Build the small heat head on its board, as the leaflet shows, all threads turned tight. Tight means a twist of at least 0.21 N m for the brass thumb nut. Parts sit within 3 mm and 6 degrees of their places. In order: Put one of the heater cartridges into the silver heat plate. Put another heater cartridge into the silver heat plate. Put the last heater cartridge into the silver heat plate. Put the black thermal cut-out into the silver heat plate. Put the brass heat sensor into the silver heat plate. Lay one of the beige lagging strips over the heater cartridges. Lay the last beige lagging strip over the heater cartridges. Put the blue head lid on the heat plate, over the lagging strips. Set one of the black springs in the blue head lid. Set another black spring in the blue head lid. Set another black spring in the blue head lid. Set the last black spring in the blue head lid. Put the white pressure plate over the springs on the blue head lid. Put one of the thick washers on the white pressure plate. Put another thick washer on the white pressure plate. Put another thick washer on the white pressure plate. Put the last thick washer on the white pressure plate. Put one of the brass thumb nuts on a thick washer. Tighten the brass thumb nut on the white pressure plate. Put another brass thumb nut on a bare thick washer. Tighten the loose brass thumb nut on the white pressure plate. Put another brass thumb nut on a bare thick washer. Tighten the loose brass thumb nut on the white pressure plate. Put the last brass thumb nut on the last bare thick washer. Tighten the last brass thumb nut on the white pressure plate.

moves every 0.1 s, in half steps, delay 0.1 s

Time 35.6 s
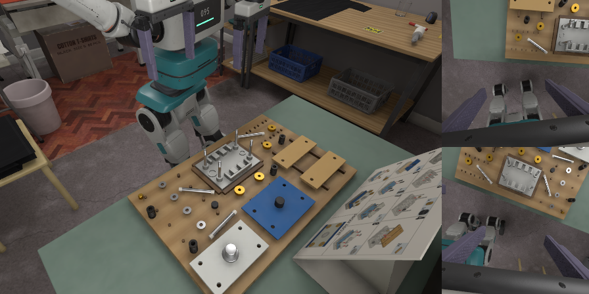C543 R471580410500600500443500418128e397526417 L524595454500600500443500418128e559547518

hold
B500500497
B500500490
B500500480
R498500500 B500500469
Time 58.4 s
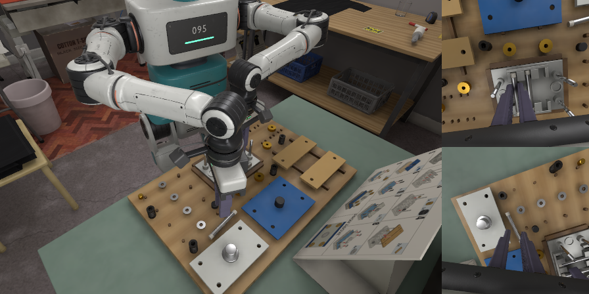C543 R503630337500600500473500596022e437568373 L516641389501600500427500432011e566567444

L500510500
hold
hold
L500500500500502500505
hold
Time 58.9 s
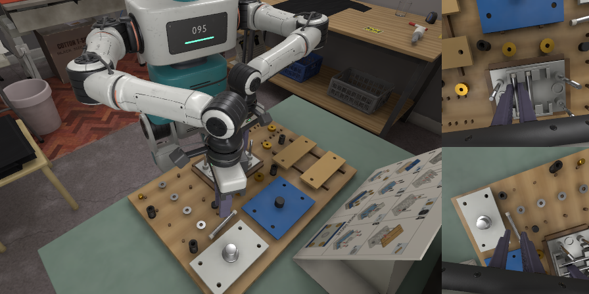C543 R503630337500600500473500596022e437568373 L516643389500600500426500432011e566569444

hold
hold
hold
hold
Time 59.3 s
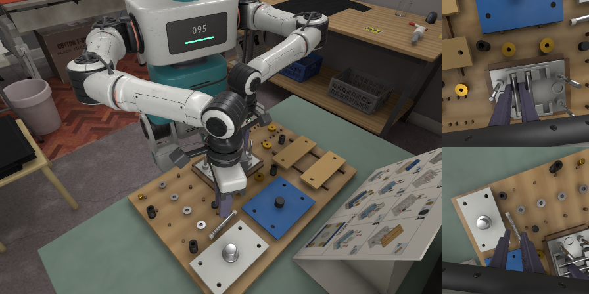C543 R503630337500600500473500596022e437568373 L516643389500600500426500433016e566569444

L500498500
L500484500
L500466500
L500440500
L500422500500496502500
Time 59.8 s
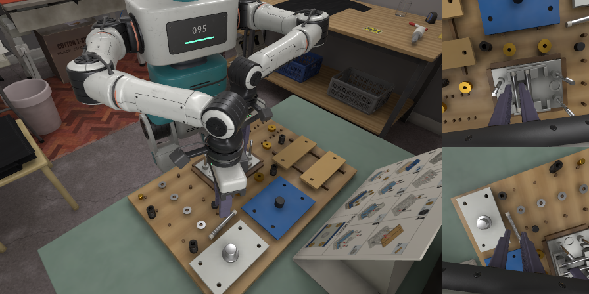C543 R503630337500600500473500596022e437568373 L516638389500600500426500433016e566567444

L510420499500484500500
L525430497500472500540
L545448494500466500540
L567468492502464500540
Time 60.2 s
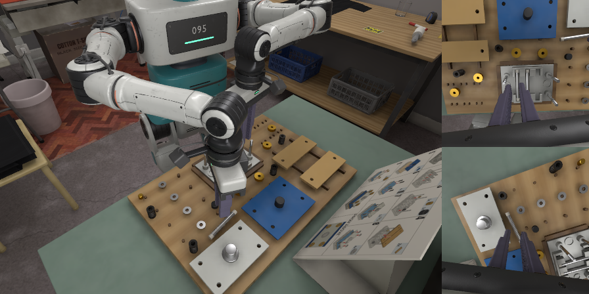C543 R503630337500600500473500596022e437568373 L519621389500600499437499423020e567559447

L582488488500464500540
L590504489500464500520e531498524
L592516489500464500500
R500500500500498500500 L590520487500464500500
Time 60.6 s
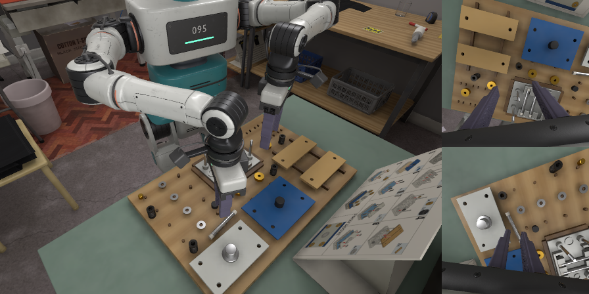C543 R503630337500600500473500596022e437568373 L535619387500600500457500409072e573557452

R500506500500486500500 L588526487500464500500
R500512500500472500500 L588526487500464498500
R500518500500466500500 L588526489500466498500
R500522500500464500500 L588526489500466500500
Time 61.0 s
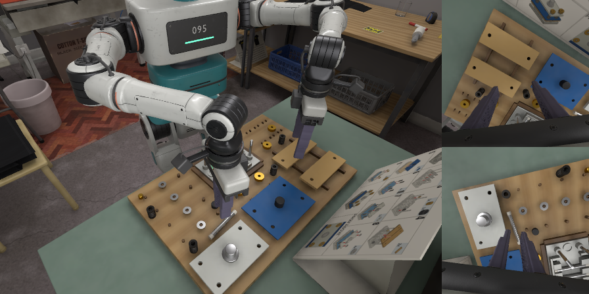C543 R503631337500600500463500593022e437568373 L555624384500600500484500401072e578560455

R500526500500466500500 L584524488498466500500
R500526500500466500500 L574520491498464498500
R500520500500466500500 L553510493500464498500
R500514500500468500500 L535504494500468498500
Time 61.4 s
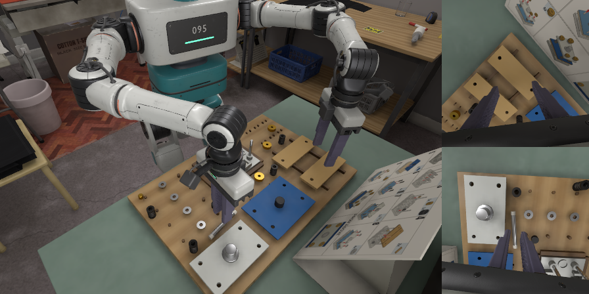C543 R503637337500600500437500578022e437571373 L575630382500600500515500401072e581564457

R500508500500480500500 L517502496500480498500
L506500499
hold
hold
R502508500500496500496
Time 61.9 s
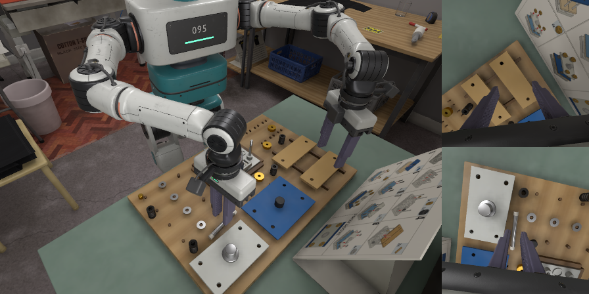C543 R503639337500600500428500569022e437572373 L578630381500600500527500404072e580564456

R502518498500492500500
R502528498500494500500
R500532500
R500528500
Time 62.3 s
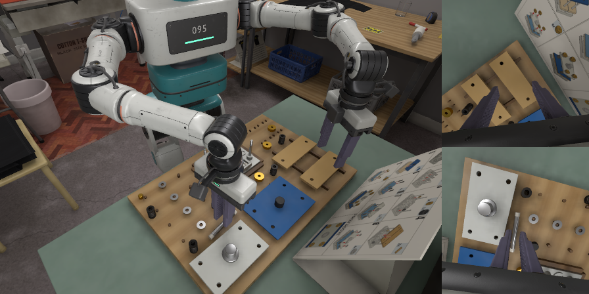C543 R503641337500600500425500567018e437574373 L578630381500600500527500404072e580564456

R500520500
hold
R500502500
hold
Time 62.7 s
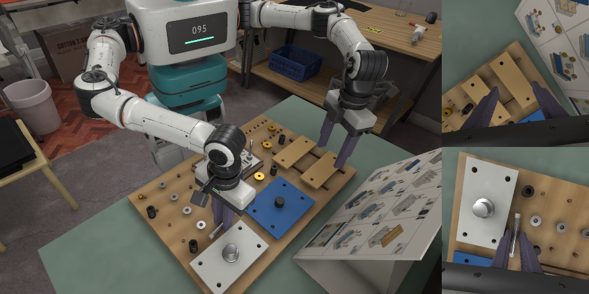C543 R503647337500600500425500566018e437576373 L578630381500600500527500404072e580564456

R500500500500498500490
hold
R500500500
hold
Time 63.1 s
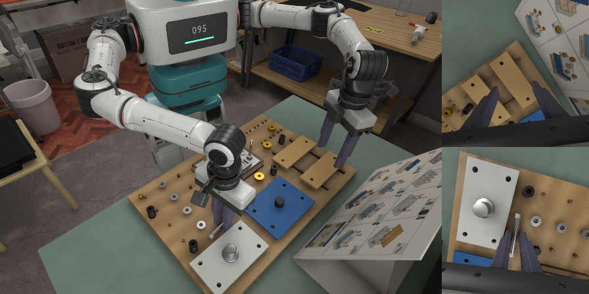C543 R503647337500600500425500566018e437576373 L578630381500600500527500404072e580564456

hold
hold
R500492500
R500478500500496500500
R500464500500486500500
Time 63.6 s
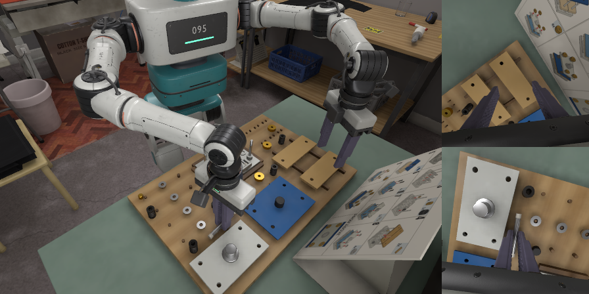C543 R503646337500600500425500566011e437576373 L578630381500600500527500404072e580564456

R500458504500472500500
R499454510500464500500
R500450516500464500500
R499448524500464500500
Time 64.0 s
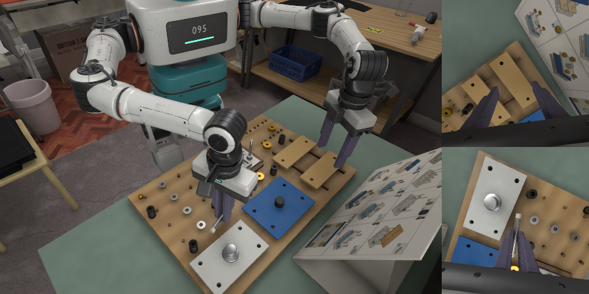C543 R503637338500600500414500551011e436572373 L578630381500600500527500404072e580564456

R500452534500462500500
R499458542500462500500
R498464546500464500500
R498470550502464502500
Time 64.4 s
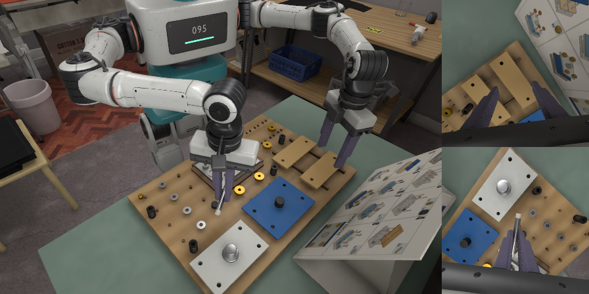C543 R503627345500600500403500524011e433567372 L578630381500600500527500404072e580564456

R499476554502464502500
R499482558500462500500e486484500
R497488558500462500500
R497494558502464500500
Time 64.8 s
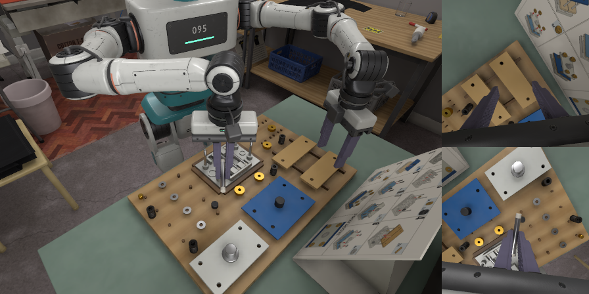C543 R503622356500600500400500499011e430564372 L578630381500600500527500404072e580564456

R499500560502464500500
R499506560502464500500
R499512558502464500500
R500518552502462500500
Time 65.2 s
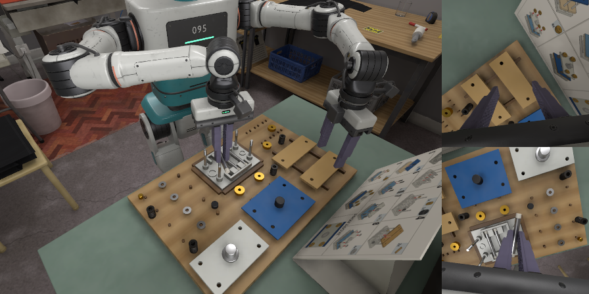C543 R502621369500600499404500471011e428563372 L578630381500600500527500404072e580564456

R498524546500462500500
R500530534500464500500
R500536520502466500500
R499538510502474500500
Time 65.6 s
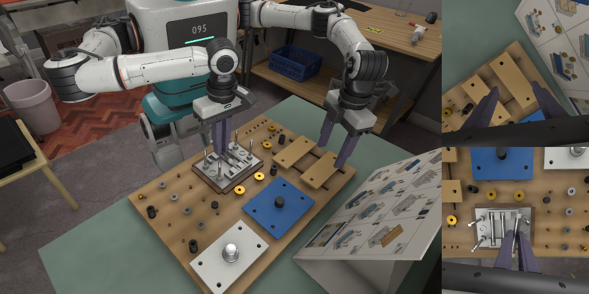C543 R502626380500600499419500442011e428566372 L578630381500600500527500404072e580564456

R500540504500488500500
R500530500
hold
R500502500500500500500
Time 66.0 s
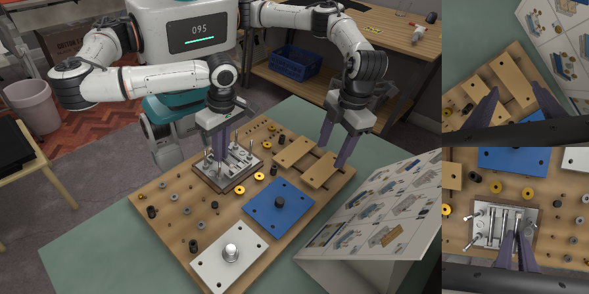C543 R502634382500600500426500433011e428570371 L578630381500600500527500404072e580564456

hold
hold
R500512498
R500524498
R500524500
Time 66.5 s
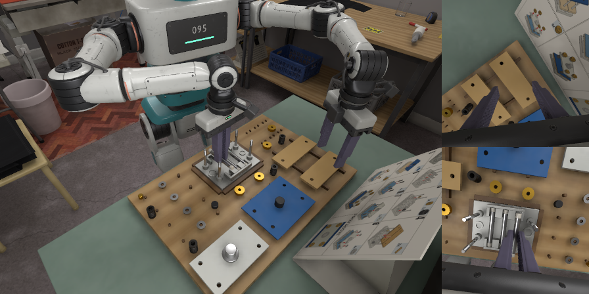C543 R502635382500600500426500432011e428571371 L578630381500600500527500404072e580564456

R500518500
R500514500
R500512500
R500514500
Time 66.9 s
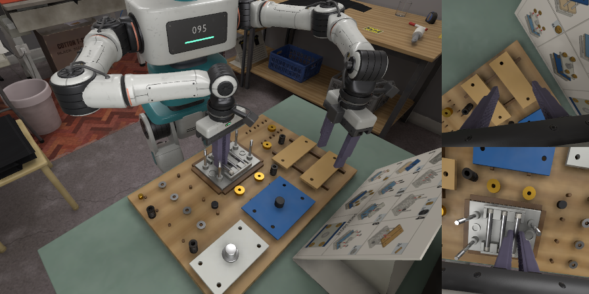C543 R502640382500600500426500433011e428573371 L578630381500600500527500404072e580564456

R500514500
R500510500
hold
hold
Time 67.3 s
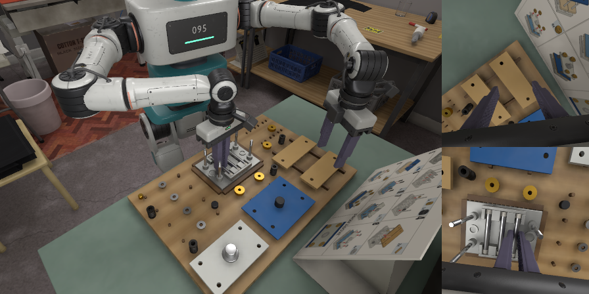C543 R502643382500600500426500433011e428575371 L578630381500600500527500404072e580564456

R500500500500500500505
hold
hold
hold
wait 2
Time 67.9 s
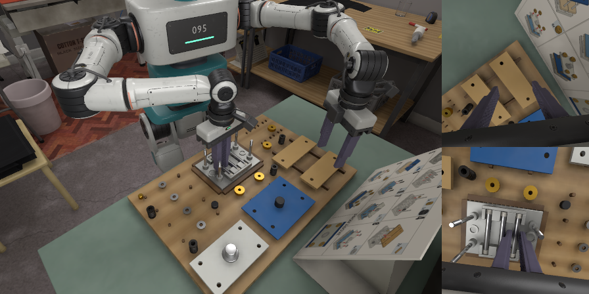C543 R502643382500600500426500433016e428575371 L578630381500600500527500404072e580564456

R500496500
R500484500
R500464498
R498442498
R499424492e498456504
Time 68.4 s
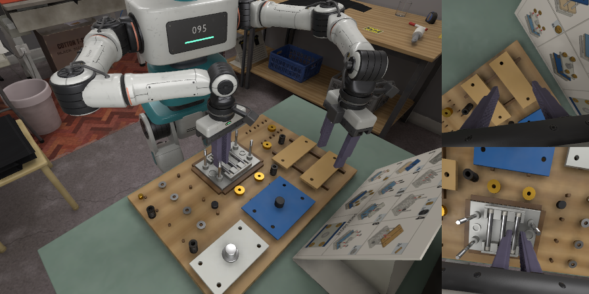C543 R502638381500600500426500433016e428573371 L578630381500600500527500404072e580564456

R497418475
R494426455500500500517
R492452435
R490482420
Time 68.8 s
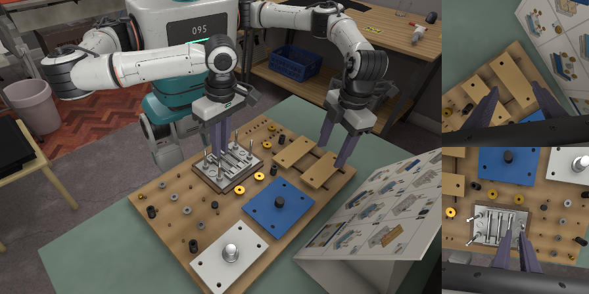C543 R501621374500600500426500432016e427564372 L578630381500600500527500404072e580565456

R488518416
R490548420
R492566437
R494572453
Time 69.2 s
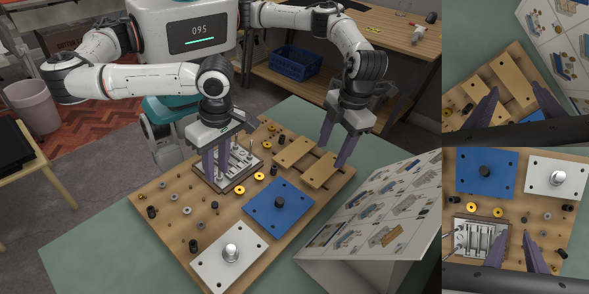C543 R499627357500600501426501433033e426567372 L578630381500600500527500404072e580565456

R497560471
R500542484
R501520494
R500506498
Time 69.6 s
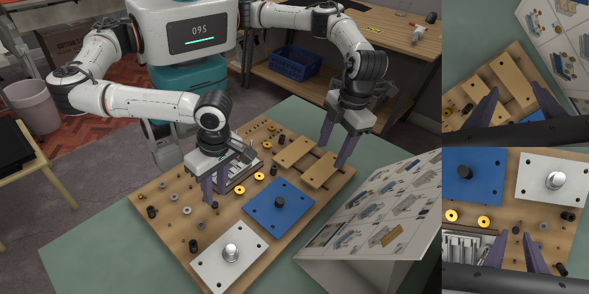C543 R498638351500600500426500432033e426573371 L578630381500600500527500404072e580565456

hold
hold
R500508500
R500518500
R500528500
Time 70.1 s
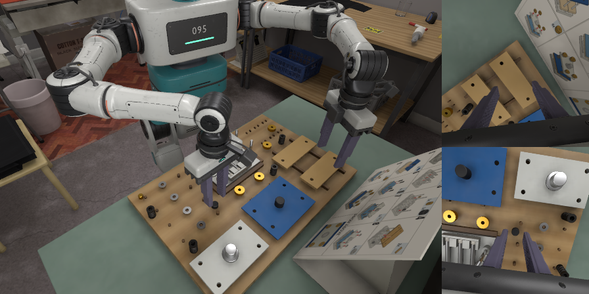C543 R498640351500600500426500433033e426573371 L578630381500600500527500404072e580565456

R500532500
R500526500
R500516500
R500510500
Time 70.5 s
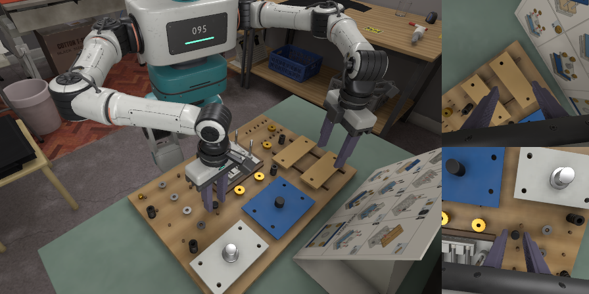C543 R498645351500600500426500433033e426576371 L578630381500600500527500404072e580565456

hold
R500500500
R500498500500500500481
hold
hold
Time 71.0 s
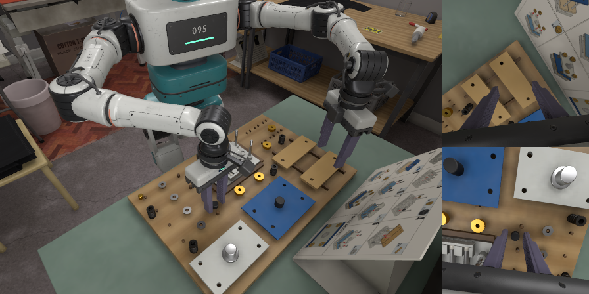C543 R498646351500600500426500433033e426577371 L578630381500600500527500404072e580565456

hold
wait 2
R500498500500500500495
R500486500
R500468502
